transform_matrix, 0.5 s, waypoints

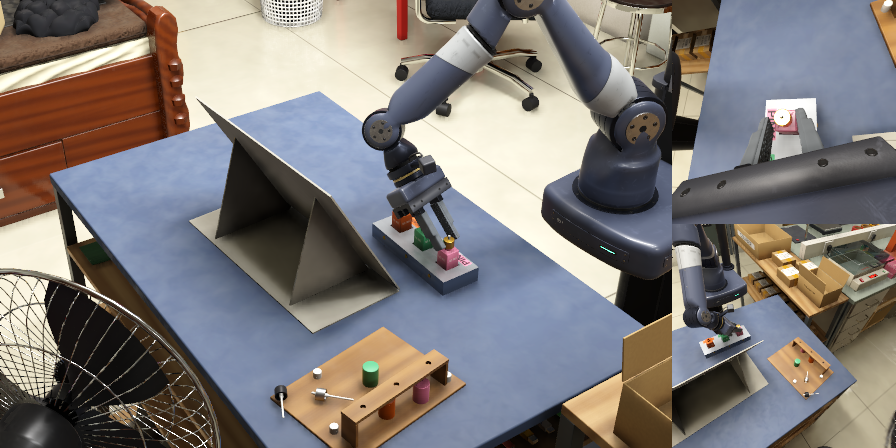R 455 -61 83, -12 63 -76, 98 18 -1, 31. Base. Camera 1508 997 1150, -50 -65 -57, -79 61 -1
matrix: -0.126 0.984 -0.125 0.455 0.752 0.177 0.635 -0.061 0.647 -0.014 -0.762 0.083; gripper: 0.031
base: 0.000 0.000 0.000

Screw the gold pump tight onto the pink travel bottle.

matrix: -0.366 0.930 -0.038 0.454 0.919 0.367 0.147 -0.053 0.150 0.019 -0.988 0.086
base: 0.000 0.000 0.001
